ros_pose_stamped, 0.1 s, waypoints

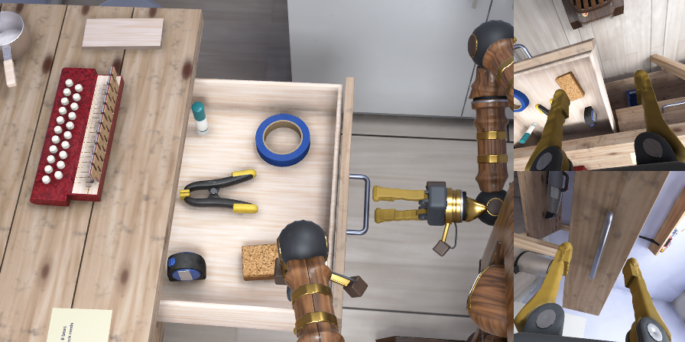R 307 -276 49, 100 0 -9, 9 0 100, 80. L 430 -24 210, 0 0 -100, 0 100 0, 100. Camera 370 451 1537, 11 -46 -88, -99 -10 -7
right_pose: {position: {x: 0.3071, y: -0.2763, z: 0.0487}, orientation: {x: 0.521, y: 0.522, z: 0.479, w: 0.476}}
right_gripper: {position: 0.0800}
left_pose: {position: {x: 0.4301, y: -0.0244, z: 0.2104}, orientation: {x: 0.000, y: -1.000, z: -0.001, w: 0.001}}
left_gripper: {position: 0.1000}

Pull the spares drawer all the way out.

right_pose: {position: {x: 0.2439, y: -0.2992, z: 0.0481}, orientation: {x: 0.519, y: 0.524, z: 0.477, w: 0.479}}
left_pose: {position: {x: 0.4305, y: -0.0252, z: 0.2110}, orientation: {x: 0.000, y: -1.000, z: -0.001, w: 0.000}}
